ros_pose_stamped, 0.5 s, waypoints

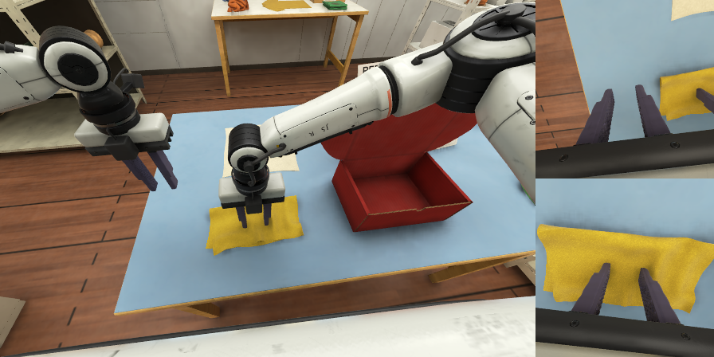R 378 2 14, 0 0 -100, 4 -100 0, 45. L 438 207 128, 0 0 -100, 4 -100 0, 35. Base. Head -6 52. Camera 145 -7 487, 62 -6 -78, -10 -100 0
right_pose: {position: {x: 0.3783, y: 0.0025, z: 0.0143}, orientation: {x: -1.000, y: -0.018, z: -0.002, w: 0.002}}
right_gripper: {position: 0.0455}
left_pose: {position: {x: 0.4376, y: 0.2068, z: 0.1275}, orientation: {x: -1.000, y: -0.019, z: -0.001, w: 0.001}}
left_gripper: {position: 0.0348}
base: {forward: 0.0000, left: 0.0000, turn_left: 0.000}
head: {pan: -0.099, tilt: 0.902}

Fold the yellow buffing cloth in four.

right_pose: {position: {x: 0.3780, y: -0.0006, z: 0.0282}, orientation: {x: -1.000, y: -0.018, z: -0.002, w: 0.001}}
left_pose: {position: {x: 0.4377, y: 0.2067, z: 0.1274}, orientation: {x: -1.000, y: -0.019, z: 0.000, w: -0.001}}
base: {forward: 0.0001, left: 0.0000, turn_left: -0.001}
